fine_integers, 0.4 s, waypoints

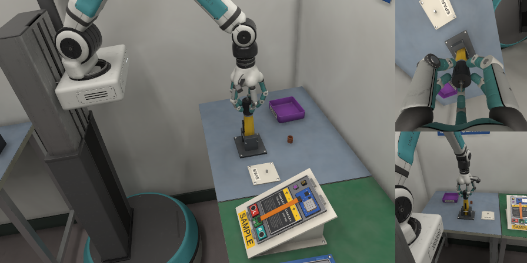R 573 -126 187, 0 0 -100, -16 99 0, 44, tips 0 -30 146, 29 -9 147, 17 24 147, -17 25 147, -29 -9 146. Camera 382 -1022 776, 1 80 -60, 98 -11 -14
57282,-12569,18707,-2576,31289,-7,4409,0,-3017,14639,2858,-908,14689,1739,2409,14673,-1744,2471,14686,-2895,-933,14646

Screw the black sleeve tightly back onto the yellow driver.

57269,-12512,18732,-14965,27640,3,3395,0,-2517,14639,2287,-701,14692,1429,1998,14676,-1444,1971,14686,-2482,-826,14645
